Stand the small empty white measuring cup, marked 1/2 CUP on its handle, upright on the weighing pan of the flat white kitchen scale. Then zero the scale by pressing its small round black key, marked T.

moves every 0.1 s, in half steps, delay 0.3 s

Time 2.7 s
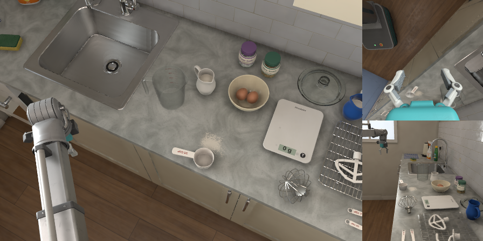C563 R406728346500600500469500595070e415680322

hold
R512500502501490496500
R533500507502474488500
R554498510503458481500
R569496512502448475500
R575492513500444472500
R577490513496444470500
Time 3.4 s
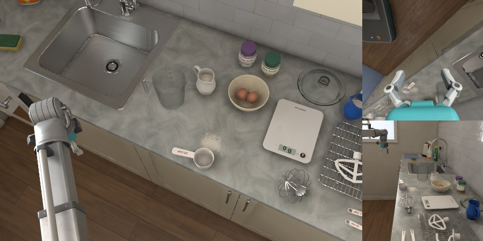C563 R413728347507600502453502588070e417680322

R575488513492444471500
R574486511489444469500
R574484509487446468500
R572482507483448468500
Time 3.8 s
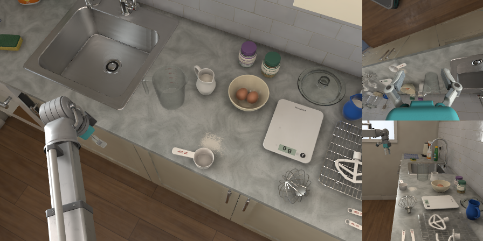C563 R429727350526596506423517562070e423680322

R572480507479448467500
R572478507477450467500
R570476506475452467500
R569474504473452468500
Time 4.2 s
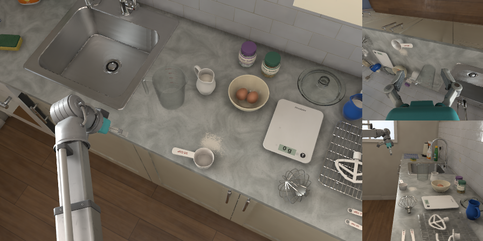C563 R445723352545589509412541525070e429680322

R569472502469454466500
R567470502465456467500
R563468503463460467500
R563466501462462465500
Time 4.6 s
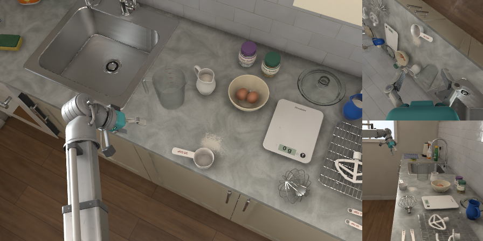C563 R460718352561578510423562484070e435680322

R561466499458464466500
R559464499457466468500
R559464499455468468500
R556462498453470469500
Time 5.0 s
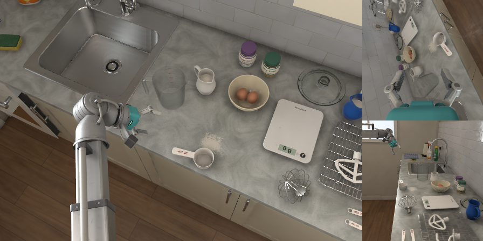C563 R473711352576564509450567446070e440680323

R548466497457476470500
R536472497464482477500
R524480498478490485500
R510490499491496493500
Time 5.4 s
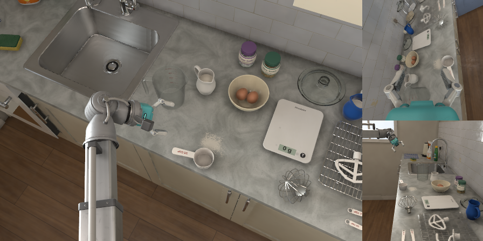C563 R485704352587549508478552418070e446680323

hold
hold
hold
R500502500
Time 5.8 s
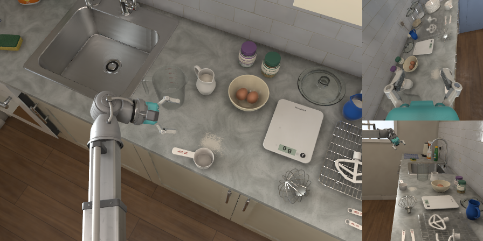C563 R488701352589545507485544412070e447680323

R500508500e500510500
R500518500e500520500
R500528500e500530500
R500538500e500538502
R500546500e502542502
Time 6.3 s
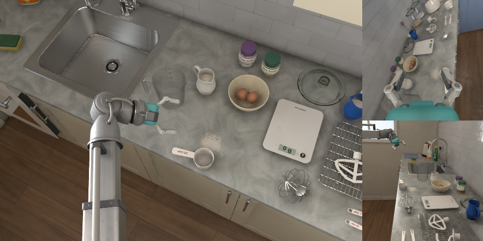C563 R488703352589544507485545412070e447681323

R500554500e502546502
R500556500e502546502
R500554500e502544502
R500552500e502544502
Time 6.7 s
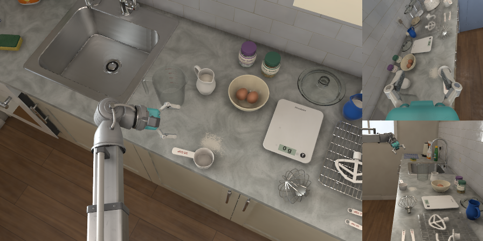C563 R488713352589545507485544412070e448690323

R500550500e500544502
R500552500e500544502
R500552500e500544502
R500552500e500544502
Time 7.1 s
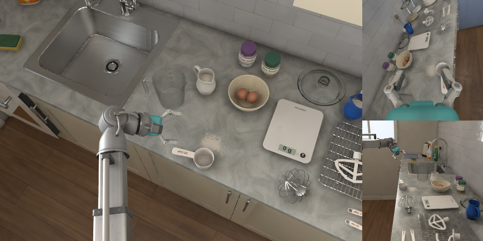C563 R488723352589546507484544412070e448700323

R500552500e500544500
R500550500e500544500
R500550500e500544500
R500550500e500544500
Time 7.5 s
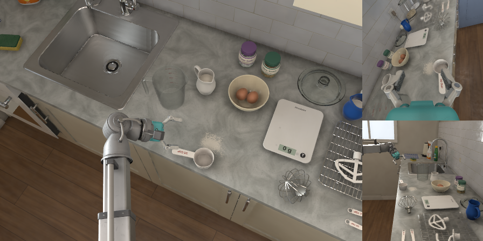C563 R488733352588546507484544412070e448710323

R500552500e500544500
R500550500e500544500
R500550500e500544500
R500552500e500544500
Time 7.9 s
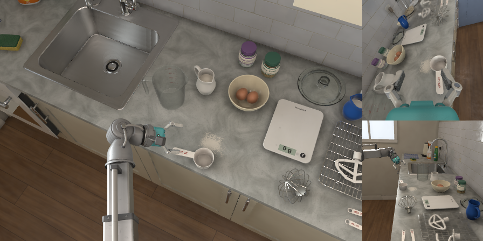C563 R488743352588546507484544412070e448720323

R500552500e500544500
R500550500e500544500
R500550500e500544500
R500546500e500544500
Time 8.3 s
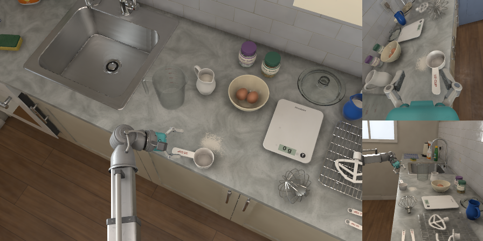C563 R488753352588546507484544412070e448730323

R500538500e498544500
R500528500e498534500
R500516500e500518500
hold
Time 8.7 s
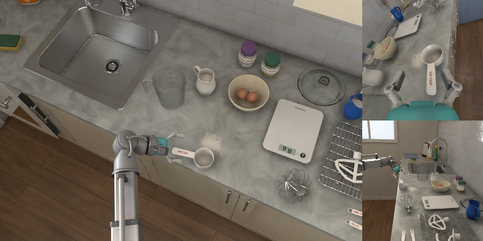C563 R488762352589545507485544412070e447740323

hold
R502502500
R510514500499500508500
R516526502497500519492
R514534500496500525500
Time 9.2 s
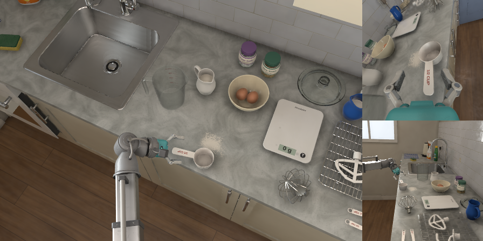C563 R488764352589544507485545412070e447743323

R508536501498500527460
R502532500499500522460
R500524500498500516460
hold
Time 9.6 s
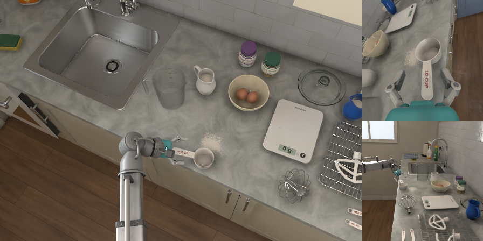C563 R491770352582556506479540411063e453742324

hold
R500502500500500500500
hold
R500502500500500500493
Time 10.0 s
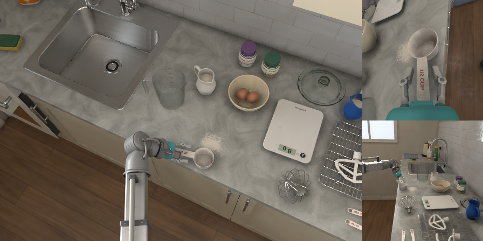C563 R491774352576564506475537411027e455742324

hold
R502498500
R502492500e502490500
R500480500e502480500
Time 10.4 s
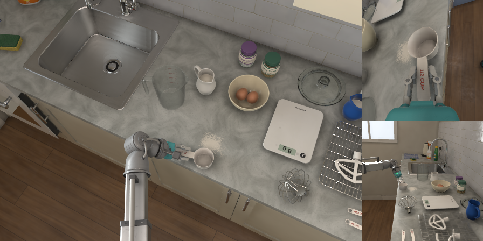C563 R491774352577564506475538411022e455743324

R500474500e500472500
R500478500e500478500
hold
hold
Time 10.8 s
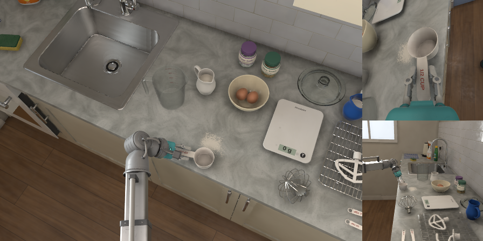C563 R491771352576564506475538411022e455739324

hold
R507482503502500486500
R517462507502498473500
R547460519502498473500
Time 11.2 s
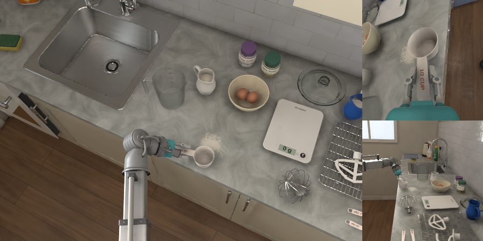C563 R491770352576564506475538411022e455738324

R581470528503496479500
R602484535500494490500
R605492537499494496500
R607496536500494498500
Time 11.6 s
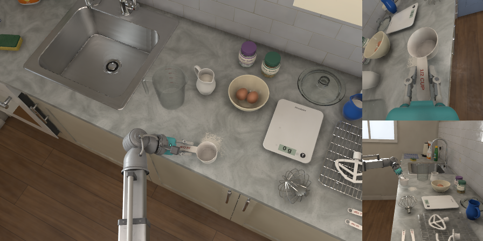C563 R498763355585551507482542411022e460738326

R609498536
R609500536500494500500
R607500536500494500500
R607500536502494500500
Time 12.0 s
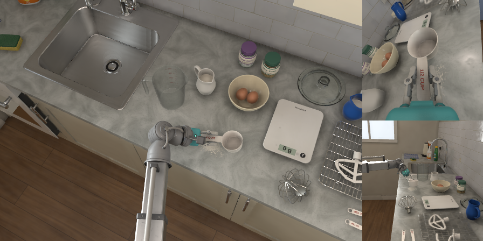C563 R521762362587548511488543410022e479738333

R607500536502494500500
R607500536500494500500
R607500536500494500500
R605504537498496502500
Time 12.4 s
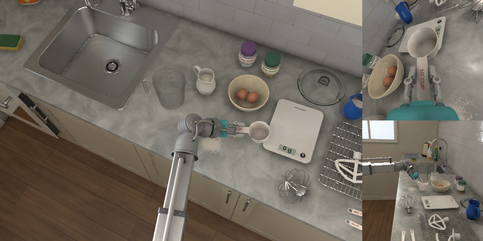C563 R544762370586549515491543410022e500738339

R598510534499496508500
R572526523497496519500
R542536512494498525500
R517530506495498521500
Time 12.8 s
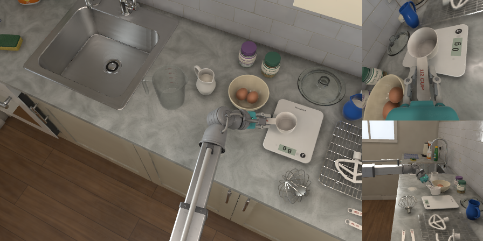C563 R567763378585550517493542410022e521738346

R506518501498500514500
R500508500
R498502500498500502500
hold
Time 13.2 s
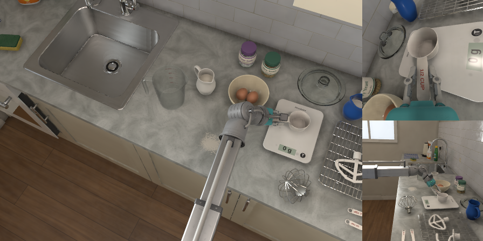C563 R576769380576563517489538408022e530738348

hold
R500500500500500500519
R500496500502500498500
R496482499504500487500
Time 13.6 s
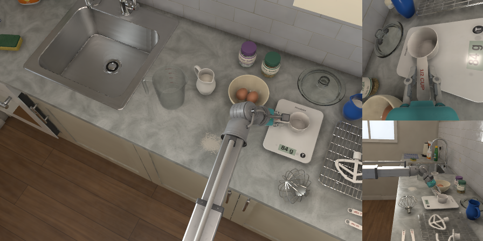C563 R576770380575564516488537408022e530738349

R493464497506500475500
R491456497506500471500
R494458499506500473500
R496474501504500483500
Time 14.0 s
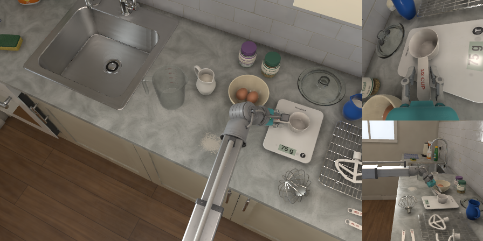C563 R575767380579559518490540409038e527738347

R498488500
hold
hold
R511498478491504495460
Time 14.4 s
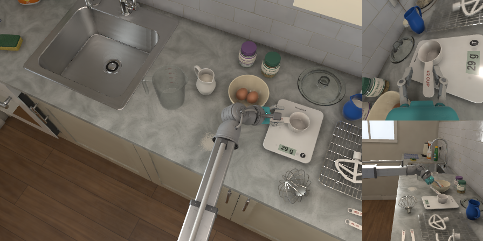C563 R574760380587545519497544410041e523738347

R524494456483508493500
R533494438475512494500
R538498432471514496500
R540506427468514503500
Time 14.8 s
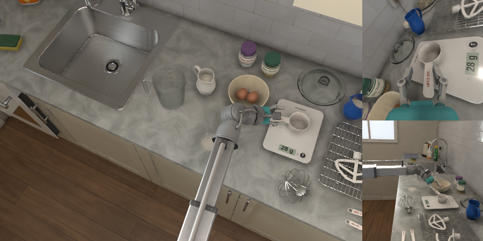C563 R576760377588544516496540408038e524738345

R540514429469512509500
R539522434472510516500
R537530438477510524500
R529536453484508529500
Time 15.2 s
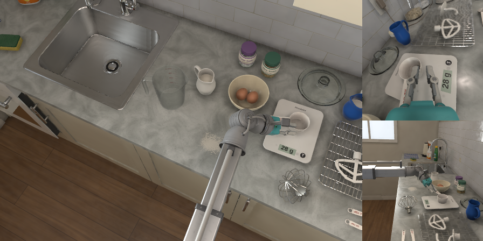C563 R583760362589545498488519403005e532738339

R522540468491504532500
R512542484499502533500
R505538493505502532500
R502530500506500525500
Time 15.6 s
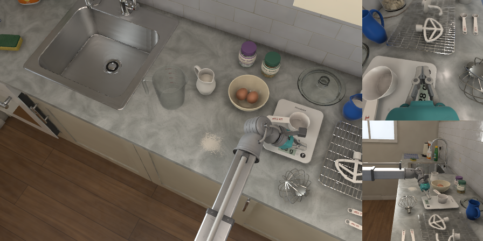C563 R591767351579559485481502402000e542738335

R502522500503500518500
R502512500501500510500
R500502500500500502500
R498490500499500490500
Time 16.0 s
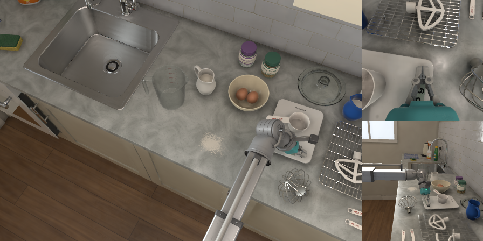C563 R592774349566574487480500402000e548738333

R498478502497500480500
R498480500498500484500
hold
R500498500
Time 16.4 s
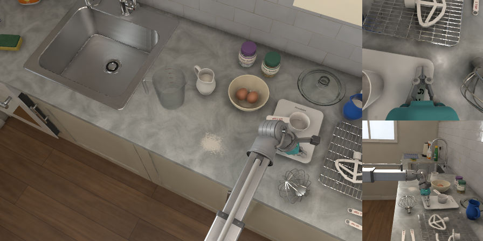C563 R592774349568572486480500402000e546738334

hold
hold
hold
hold
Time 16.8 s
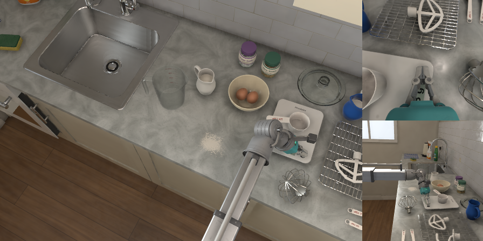C563 R592772349571569486480500402000e545738334

R500498500
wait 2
R490482501496500488500
R474466504494500477540
R449462510496496472540
R429468513496490476540
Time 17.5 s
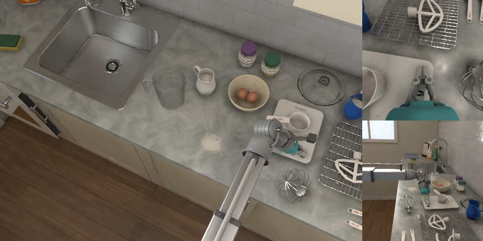C563 R592772349572568485480500402000e544738334

R421476514497482482540
R421482514498474488540
R421490514499468492540
R419494514499468496540
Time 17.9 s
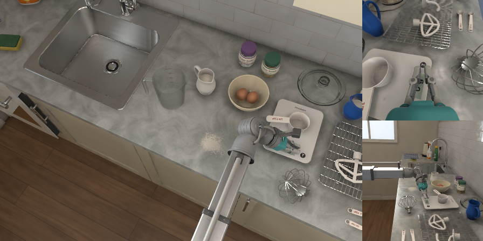C563 R580764352583554487485500401015e527738334

R417498515500474498534
R419500514500480500500
R433502514500488500500
R453500509502494500500
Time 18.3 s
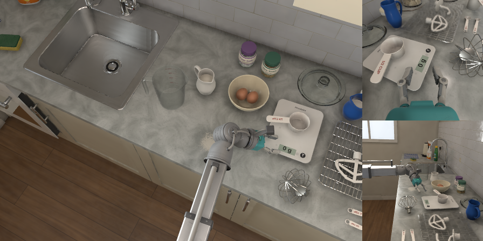C563 R562762355587550506507500400049e510738327

R477502506
R492502501500500500500
R500500500
hold
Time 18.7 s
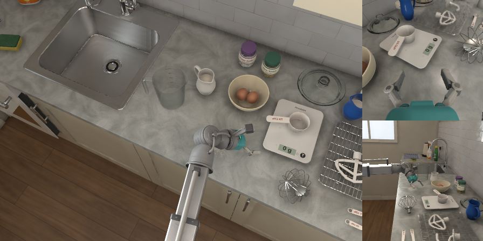C563 R549762357586550513515500401070e501738326

hold
hold
hold
hold
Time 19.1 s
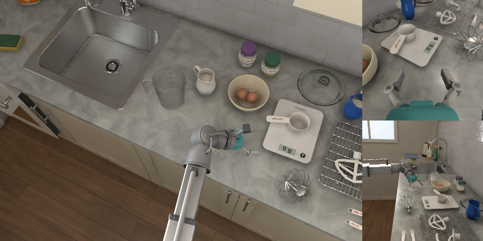C563 R549763357586549512514500401070e501738327

hold
hold
hold
hold
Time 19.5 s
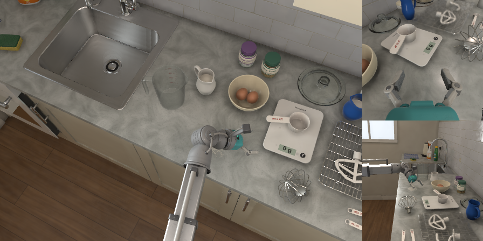C563 R549763357586549512514500401070e501738327

hold
hold
hold
hold
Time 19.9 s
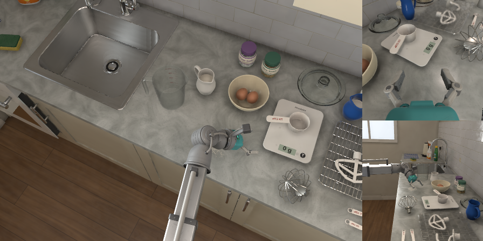C563 R549763357586549512514500401070e501738327

done
